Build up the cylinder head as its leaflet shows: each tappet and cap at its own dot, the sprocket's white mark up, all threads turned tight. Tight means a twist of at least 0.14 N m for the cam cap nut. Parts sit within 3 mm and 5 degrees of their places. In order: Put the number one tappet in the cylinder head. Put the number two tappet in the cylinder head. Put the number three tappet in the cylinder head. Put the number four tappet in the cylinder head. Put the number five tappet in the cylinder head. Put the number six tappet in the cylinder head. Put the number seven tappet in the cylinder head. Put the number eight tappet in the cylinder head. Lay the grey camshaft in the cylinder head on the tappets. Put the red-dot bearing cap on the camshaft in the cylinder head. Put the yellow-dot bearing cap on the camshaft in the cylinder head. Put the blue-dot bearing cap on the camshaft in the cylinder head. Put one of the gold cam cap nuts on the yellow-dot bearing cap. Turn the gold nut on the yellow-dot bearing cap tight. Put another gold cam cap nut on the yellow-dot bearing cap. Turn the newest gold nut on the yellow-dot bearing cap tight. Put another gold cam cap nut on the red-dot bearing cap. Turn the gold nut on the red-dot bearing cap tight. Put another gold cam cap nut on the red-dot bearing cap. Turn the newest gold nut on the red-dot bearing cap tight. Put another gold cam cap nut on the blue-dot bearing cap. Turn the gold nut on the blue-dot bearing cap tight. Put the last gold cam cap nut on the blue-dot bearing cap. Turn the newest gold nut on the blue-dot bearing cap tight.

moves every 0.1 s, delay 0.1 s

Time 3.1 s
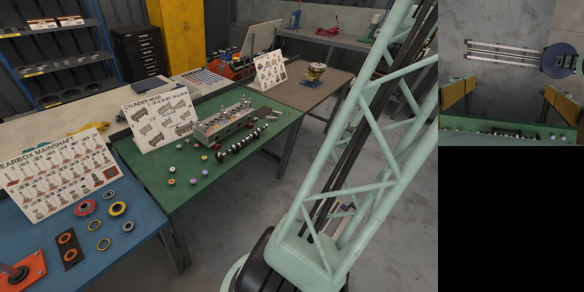C542 R631626402500600500428500431176e577461335 E457542

hold
B500498500
B500493500
B500486500
B500478500
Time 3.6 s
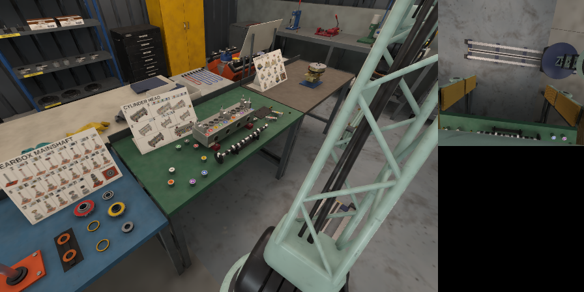C542 R631625402500600500427500431176e577460334 E457542

B500471500
B500465500
B500459500
B500453500
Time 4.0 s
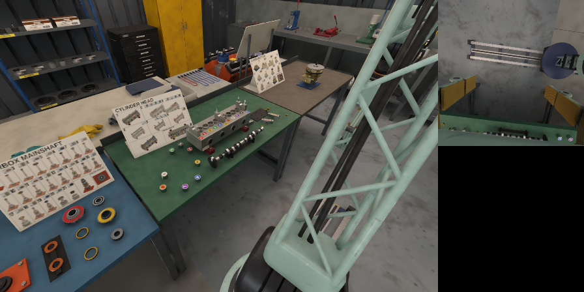C542 R631625402500600500428500431176e575460333 E457542

B500448500
B501444500
B501439500
B500436500
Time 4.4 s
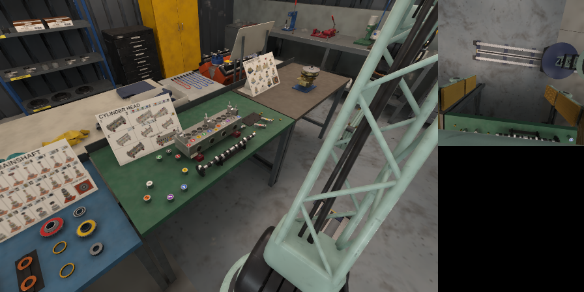C542 R631626402500600500427500431176e577460334 E457542

B500434499
B500433499
B500432500
B500431500
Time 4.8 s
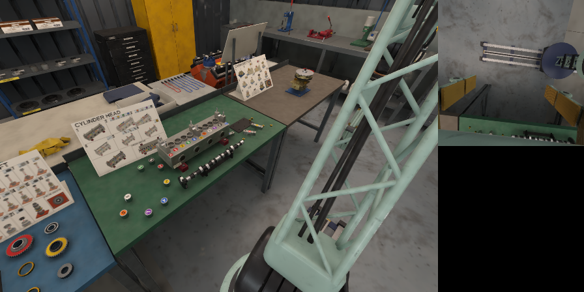C542 R631625402500600500427500431176e574461332 E457542

B501431500
B501433500
B500435500
B500438500
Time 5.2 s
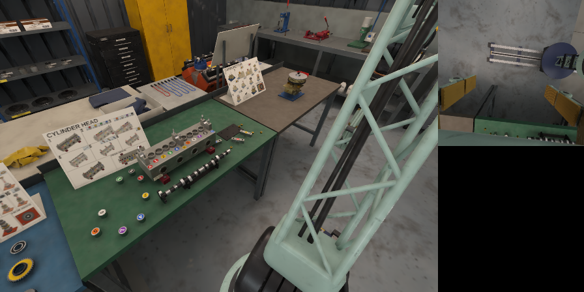C542 R631626402500600500427500431176e574461332 E457542

B500441500
B500446500
B500451500
B500456500
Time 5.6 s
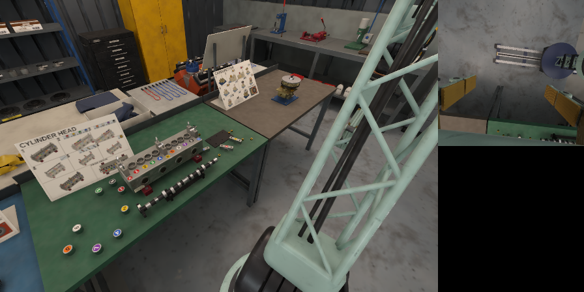C542 R631626402500600500428500431176e575461333 E457542

B501462500
B501468500
B500475500
B499482500
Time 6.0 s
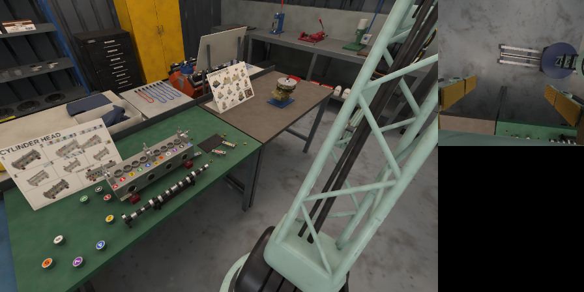C542 R631626402500600500427500431176e576461334 E457542

B500489500
hold
hold
hold
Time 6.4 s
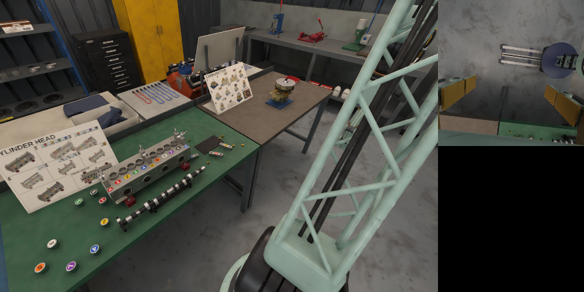C542 R631626402500600500427500431176e577461334 E457542

hold
hold
hold
hold
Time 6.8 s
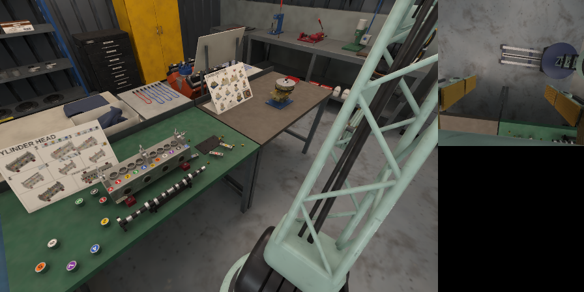C542 R631626402500600500427500431176e577461334 E457542

E503500
E521501
E551503
E580504
E594505
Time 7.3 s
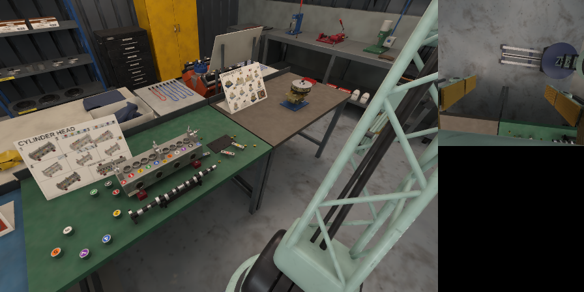C542 R650625386500600500420500440176e589460325 E463542

E586504
E559503
hold
hold
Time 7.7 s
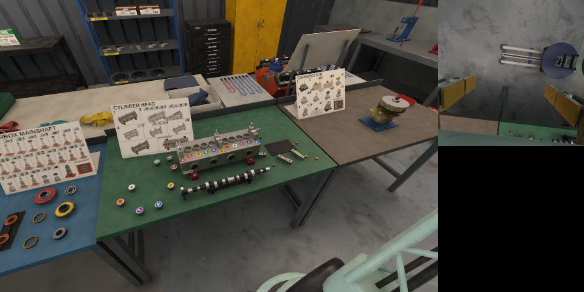C543 R693625327500600500405500470176e615460290 E483543

hold
hold
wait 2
R493500507
R485500516
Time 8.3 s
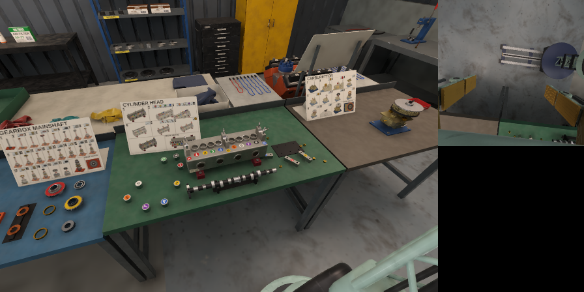C543 R695625323500600500404500472176e616460288 E484543

R474500528
R466500537
R459500544
R457499547
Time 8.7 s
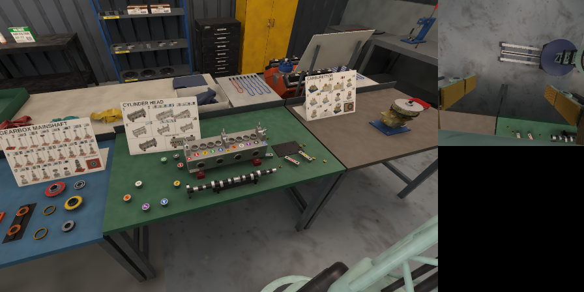C543 R683625336501600499404500473176e609458294 E484543

R456499547
R455500547
R455500548
R455500548
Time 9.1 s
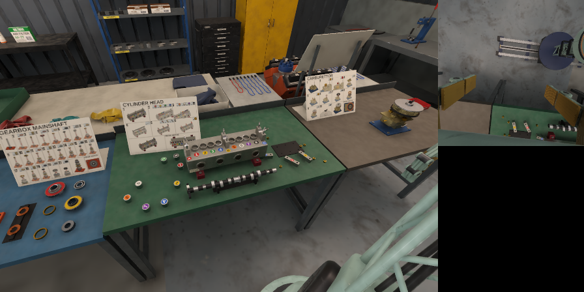C543 R667625353502600498404501472176e601457301 E484543

R455500546
R453501544
R451501543
R450501541
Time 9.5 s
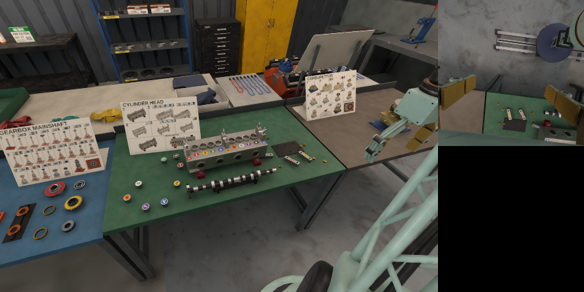C543 R647625373502600498404501472176e592457311 E484543

R448501539
R447502537
R445502535
R444502533
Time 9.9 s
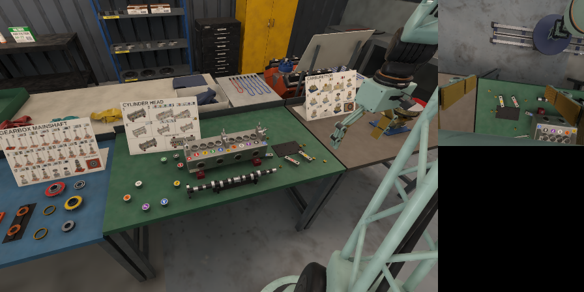C543 R622626392502600498404502473176e579458320 E484543

R442503530
R441503528
R441503525
R439503523
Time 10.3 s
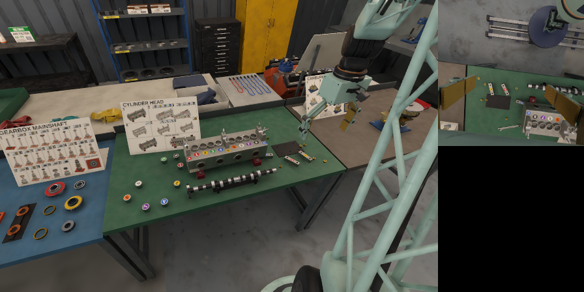C543 R600627403502600499404502473176e571458325 E484543

R439504520
R437504518
R437504515
R437505512
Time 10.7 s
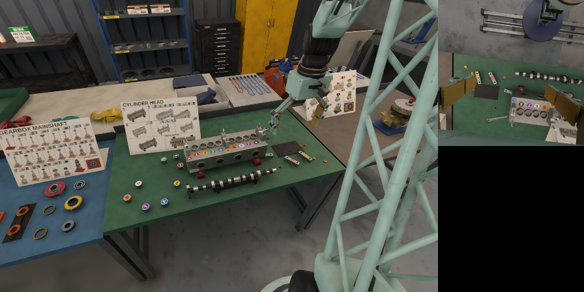C543 R571629412503600499404502473176e555460332 E484543

R436505510
R436505508
R435505506
R435505505
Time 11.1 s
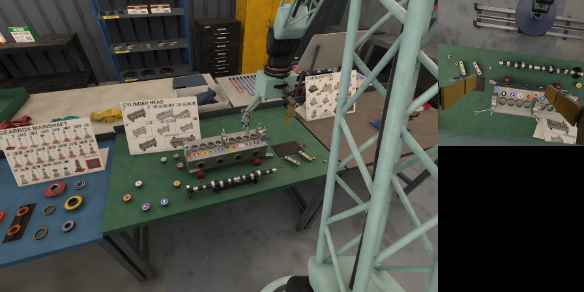C543 R547630416503600499404502473176e546461334 E484543

R435505506
R435506505
R435506505
R436505505
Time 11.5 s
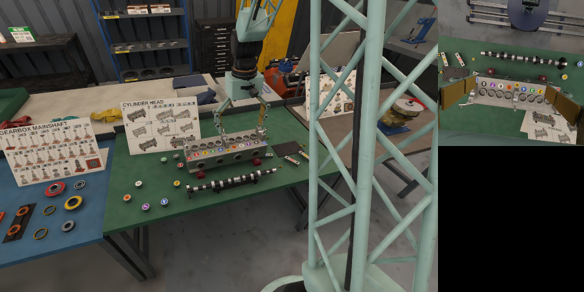C543 R516633418503600500404502473176e528464338 E484543

R440505504
R445505504
R459504504
R473502503
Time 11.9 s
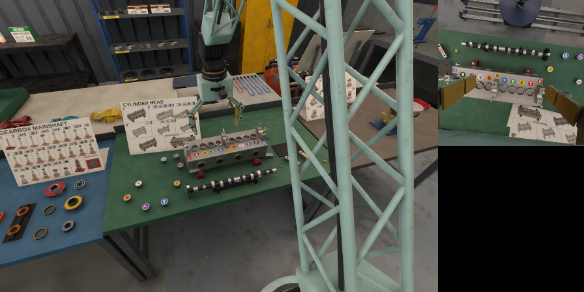C543 R491635420502600500404502472176e516468341 E484543

R487501501
hold
hold
hold
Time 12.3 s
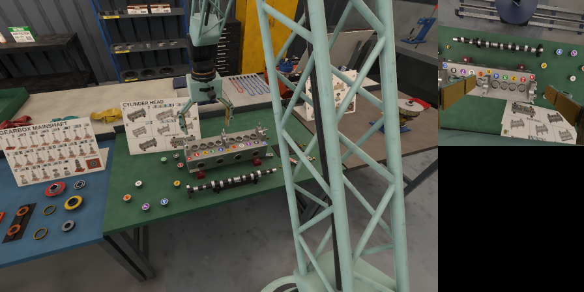C543 R486635420501600500404501472176e515468341 E484543

R491501501500502501500
R480501501501506500460
R468502501501515499460
R461502501502524498460
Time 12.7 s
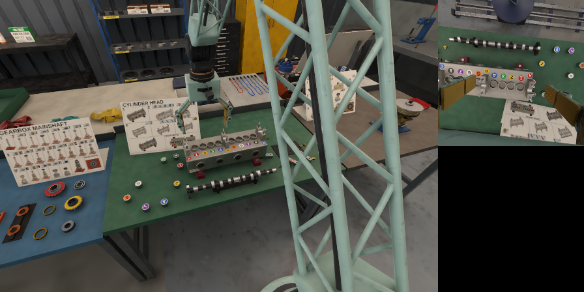C543 R482636420500600500403500476176e513469341 E484543

R459502502503529498460
R459502502504529498460
R459503502504529499460
R458506502505530499460
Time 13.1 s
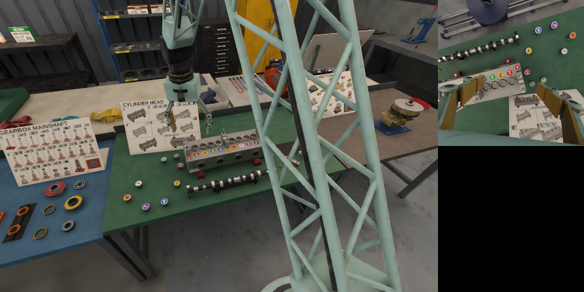C543 R465636421505600503401504516135e502472341 E484543

R459508502505530500460
R464516501505530500460
R474528501505530500460
R485539501505525501464
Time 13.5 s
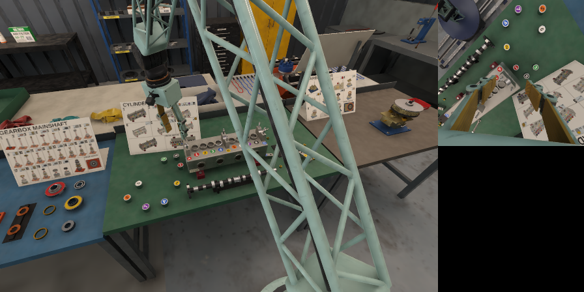C543 R447642422510599506423504563070e486481344 E484543

R494543500504516501500
R500543500503507502500
R501544500
R501544500501500501500
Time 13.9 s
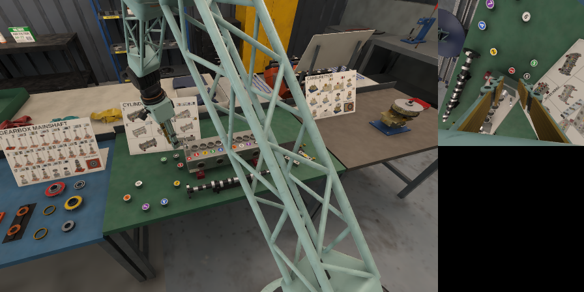C543 R444658422512599508438501578041e481488349 E484543

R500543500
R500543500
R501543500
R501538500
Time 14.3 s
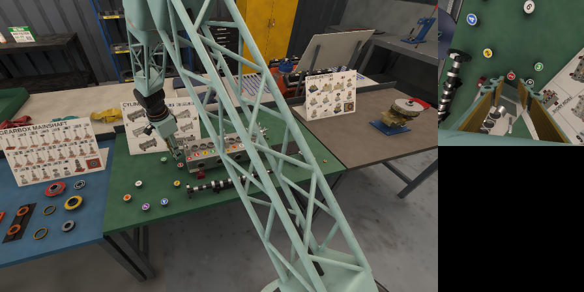C543 R444677422512599508438501578041e475498357 E484543

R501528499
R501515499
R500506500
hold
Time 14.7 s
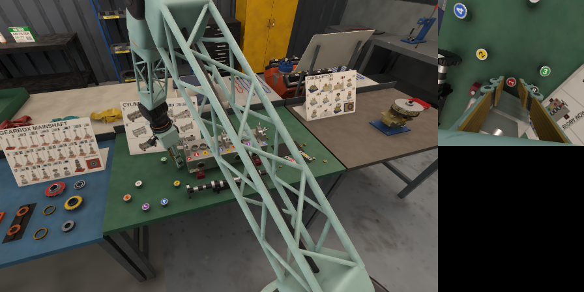C543 R444689422511599509438500578041e471506362 E484543

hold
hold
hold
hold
